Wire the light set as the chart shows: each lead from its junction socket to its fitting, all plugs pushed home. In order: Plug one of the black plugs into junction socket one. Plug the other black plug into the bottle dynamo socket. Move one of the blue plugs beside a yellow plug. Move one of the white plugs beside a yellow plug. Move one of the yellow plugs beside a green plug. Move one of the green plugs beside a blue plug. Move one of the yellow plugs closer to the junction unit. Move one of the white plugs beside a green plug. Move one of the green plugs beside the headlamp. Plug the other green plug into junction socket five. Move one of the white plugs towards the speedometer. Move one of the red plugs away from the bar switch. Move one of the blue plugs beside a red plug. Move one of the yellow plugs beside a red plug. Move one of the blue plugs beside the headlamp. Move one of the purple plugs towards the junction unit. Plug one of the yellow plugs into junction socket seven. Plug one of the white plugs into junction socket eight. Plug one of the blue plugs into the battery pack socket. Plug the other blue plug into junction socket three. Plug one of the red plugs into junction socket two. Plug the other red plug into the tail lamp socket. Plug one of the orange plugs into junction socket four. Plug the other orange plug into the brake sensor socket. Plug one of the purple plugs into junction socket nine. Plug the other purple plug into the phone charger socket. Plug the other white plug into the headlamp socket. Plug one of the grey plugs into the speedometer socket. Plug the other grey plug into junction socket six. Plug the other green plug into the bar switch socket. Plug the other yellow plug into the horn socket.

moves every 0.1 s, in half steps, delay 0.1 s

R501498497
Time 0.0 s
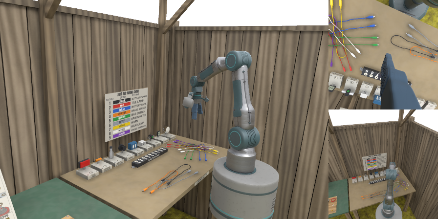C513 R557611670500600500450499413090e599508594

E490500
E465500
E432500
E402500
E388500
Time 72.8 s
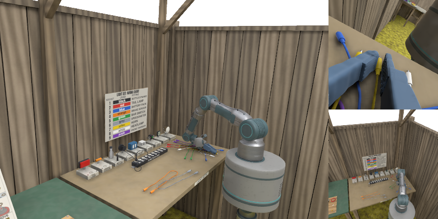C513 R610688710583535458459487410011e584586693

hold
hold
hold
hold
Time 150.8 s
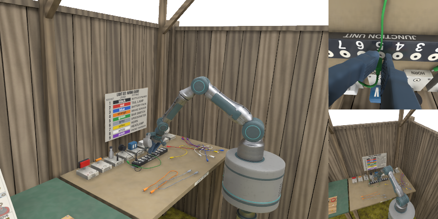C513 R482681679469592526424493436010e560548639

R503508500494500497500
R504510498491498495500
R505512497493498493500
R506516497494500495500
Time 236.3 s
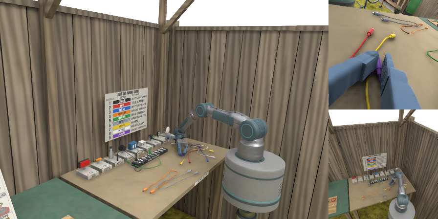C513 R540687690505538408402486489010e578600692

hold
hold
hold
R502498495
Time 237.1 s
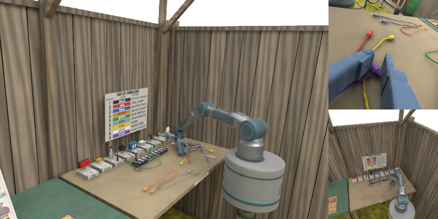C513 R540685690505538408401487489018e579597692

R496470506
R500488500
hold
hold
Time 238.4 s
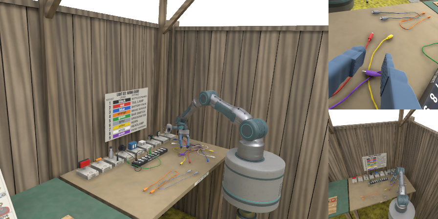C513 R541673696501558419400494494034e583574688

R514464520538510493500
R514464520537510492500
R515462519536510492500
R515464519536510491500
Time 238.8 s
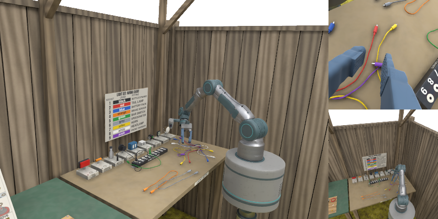C513 R544666700499578437400500502034e587554681

R516462521537510492500
R515462520537510493500
R515462520537512492500
R516462521537512491500
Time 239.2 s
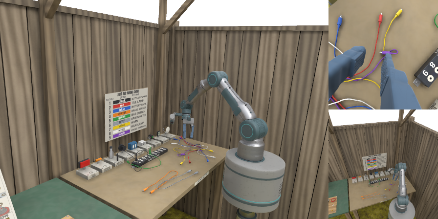C513 R548659705500592460401504510034e592540671

R517460521537510492500
R515460521537510493500
R516460521537510493500
R516460521537510492500
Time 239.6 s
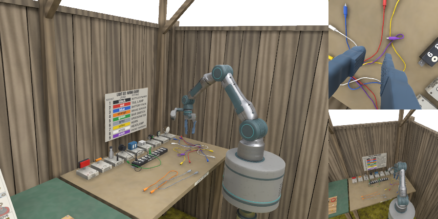C513 R551651710503599485402506520034e596529661

R516458520537510491500
R515458521535510491500
R515458520535510491500
R517458520537510492500
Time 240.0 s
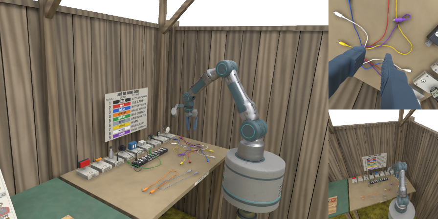C513 R554643715509599511405505529034e600522651

R517458519537512491500
R517460517535512491500
R515464518532510494500
R510472513524506496500
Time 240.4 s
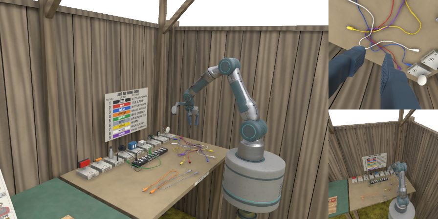C513 R558635719517592535408503538034e601518644

R508480508516504497500
hold
hold
hold
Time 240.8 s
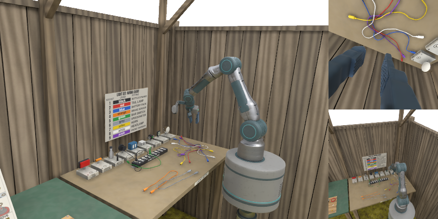C513 R559631721520587546409499542034e602516641

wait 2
R503498497
hold
R504498498
hold
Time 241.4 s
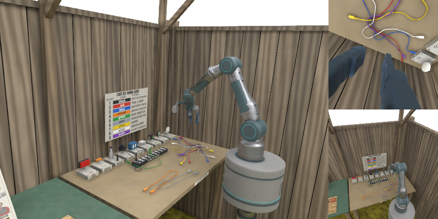C513 R559631721520587545409500542034e602516641

hold
R496506486493500503500
R492518473484500509500
R487528462478500514500
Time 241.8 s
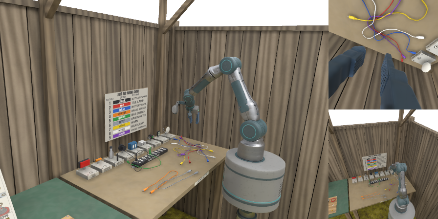C513 R559632721520588544409500542034e602516642

R486534454471500517500
R484538448467500519500
R484540448465500520500
R484540448466498522500
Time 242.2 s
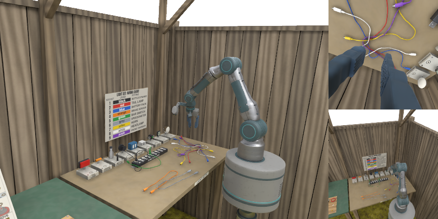C513 R556639712509596526409497542034e603517643

R484538448466498521500
R482538447466500521500
R482538447465500521500
R483536447465500521500
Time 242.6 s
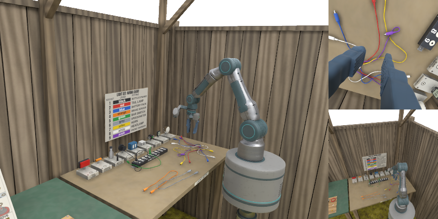C513 R552648701494600502410494542034e603519648

R483536446465500520500
R482536447466500522500
R483536447465498521500
R484534446467498520500
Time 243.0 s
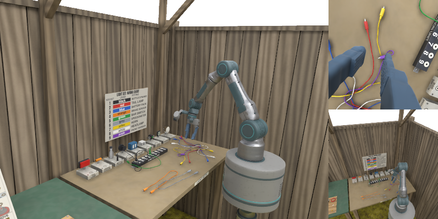C513 R548656691479595478411491544034e601523656

R483534447467500521500
R483534447467500522500
R483534446466500520500
R483532446465500520500
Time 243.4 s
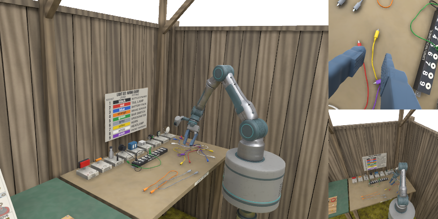C513 R544664680466583456412488546034e597531665

R483532447466500521500
R483532449465498521500
R486534453466498520500
R489536461468500518500
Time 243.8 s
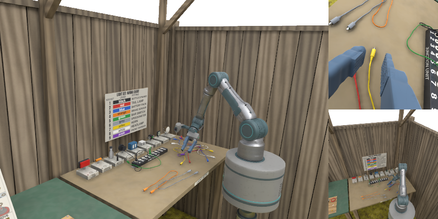C513 R540671670455564437414487548034e592544676

R492534473470500518500
R497526484479500515500
R499518491486500510500
R500508496
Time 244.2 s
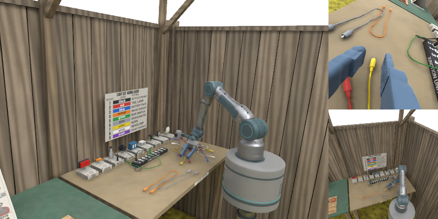C513 R538678664449543426415486551034e588561686

hold
hold
R502498497
R500500496500500500482
R498506487500498500500
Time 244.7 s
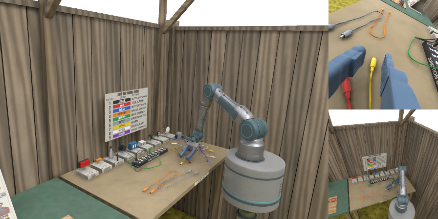C513 R538680664448540425415486551034e588564687

R495514476500496500500
R493522473500496500500
R494524475
R496524484500498500500
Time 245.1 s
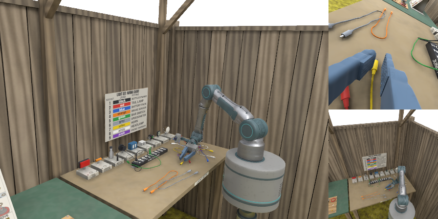C513 R537683661450540423414486549016e585566687

R498520492
R499514497
R499508497
R500504496
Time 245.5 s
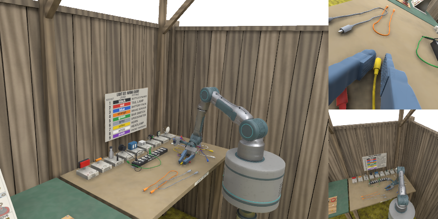C513 R536688659450540423414486549016e583570687

R499502497502500501494
hold
hold
hold
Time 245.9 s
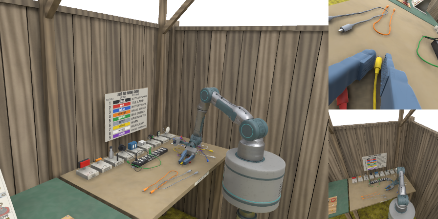C513 R536688659450540423414486548015e583571687

hold
hold
R499492497503500499497
R499482497503500499507
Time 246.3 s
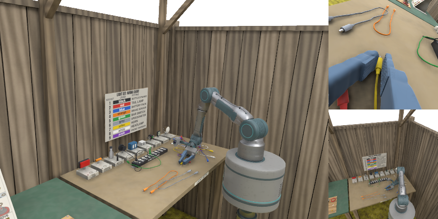C513 R536688659450540423414486548011e583571687

R505472496500500500500
R507466497
R505456491
R501450482500500500490
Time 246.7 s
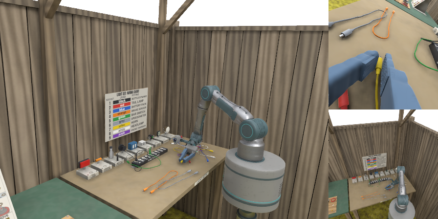C513 R536683659450540423414486549011e584566686

R490456463
R477468442
R463480425
R458490414
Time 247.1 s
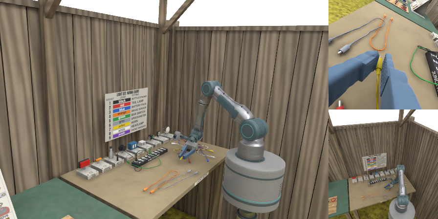C513 R534675652450541423414486548010e583558680

R456494410
R458496411
R461496418
R465496427
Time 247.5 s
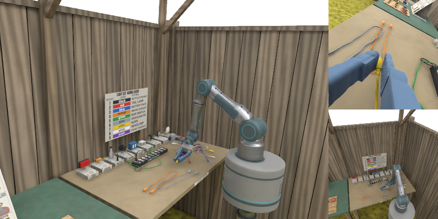C513 R525674634450540423414486548010e573555669

R474496447
R486496466
R495496485
hold
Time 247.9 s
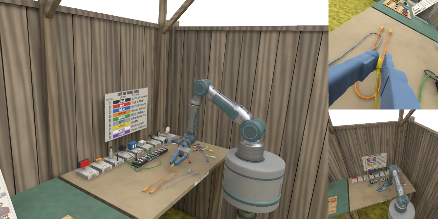C513 R519674622450540423414486549010e566555660

R501498498
hold
R503496499
R508488507507496500500
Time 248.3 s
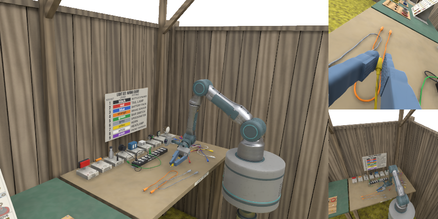C513 R518673621450540423414486549010e566555660

R511480516516490500500
R514470524526484503500
R518462531532482502500
R521458535532482503500
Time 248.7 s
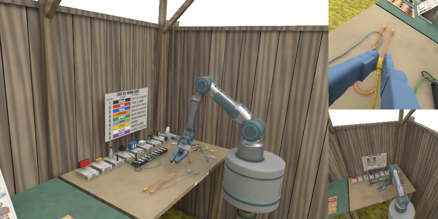C513 R520670624455548425411481541010e570548658

R521458535534480501500
R521458536533480502500
R520458535534480502500
R521458537534480502500
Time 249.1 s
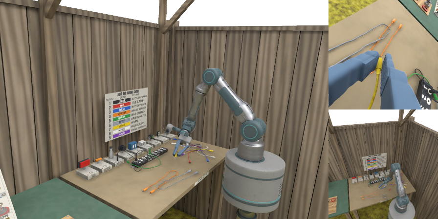C513 R524661632464565433407471523010e580534651

R519458536534480501500
R519456537534480501500
R519456535534478502500
R520456535533478502500
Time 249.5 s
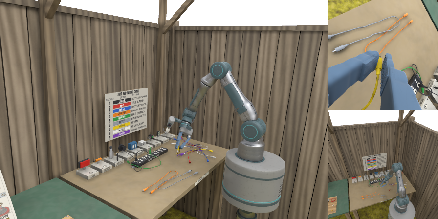C513 R528653640472579446406467501010e590523643

R519458536534480502500
R519456538534480502500
R519456537533480503500
R519456537533480503500
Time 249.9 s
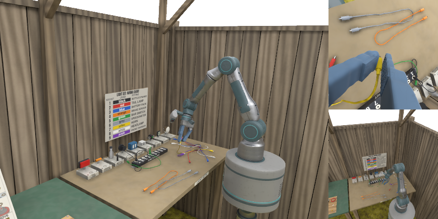C513 R532644647477590463408468479010e600515635

R519456537534480501500
R519454537534480501500
R518454536533480503500
R518454539533482503500
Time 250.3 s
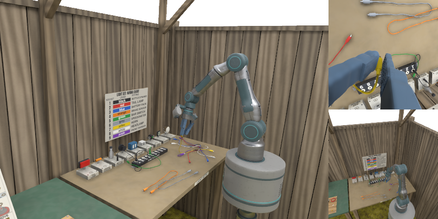C513 R536635656480597483413475458010e609510628

R518452538534480502500
R518452538534480502500
R517454535534480503500
R516456536533482502500
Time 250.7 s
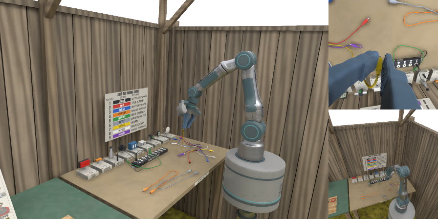C513 R540625664479598504421485441010e619507621

R514458532530484500500
R512468522521488501500
R507478515516492501500
hold
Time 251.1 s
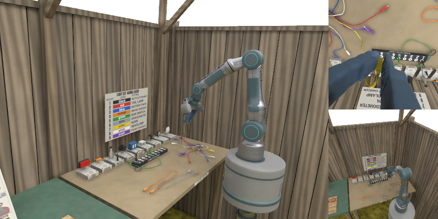C513 R543617671476595521428498430010e627505616

hold
hold
hold
R494516503
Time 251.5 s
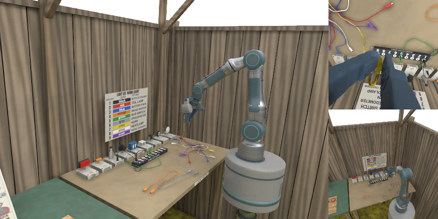C513 R543616672476594524429500429010e628505615

R483536508500498500500
R469556514
R462568518500498503500
R459576518
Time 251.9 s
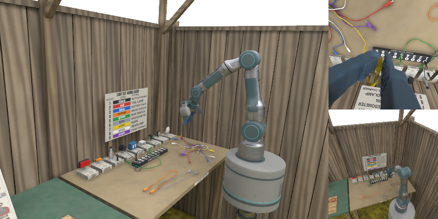C513 R539623674476594524430500429010e620506619

R459578518501496504500
R460574516500496503500
R464564514500498503500
R474546510500498503500
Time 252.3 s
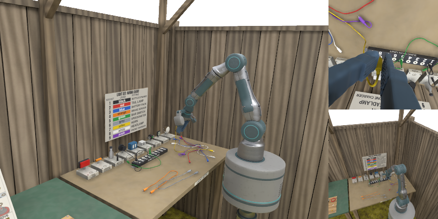C513 R530640678474594523432499427010e604512629

R486528505
R496510501
hold
hold
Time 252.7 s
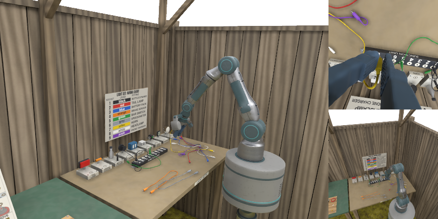C513 R526648680473593523432499427010e597516633

hold
hold
R501498501
hold
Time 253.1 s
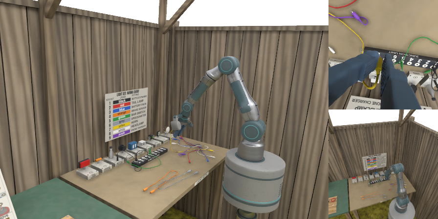C513 R526648680473593523432499427010e597516633

R500496500
hold
hold
hold
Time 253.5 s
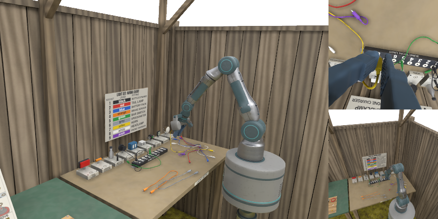C513 R526647680473593523432499427010e597516633

R503502500
R503516500e497518503
R501532499e497536503
R503546497e494548503
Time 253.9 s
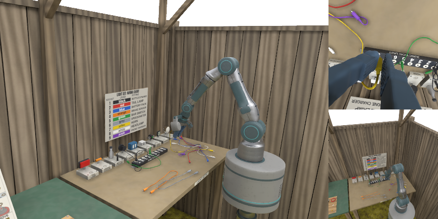C513 R526650680473593523432498427010e597517633

R501548499e493548504
R501546499e493546504
R501540499e497544503
R501534499e501542499
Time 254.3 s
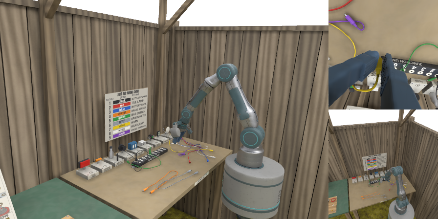C513 R526661680473593523432499427010e596527634

R501524499e506536497
hold
hold
hold
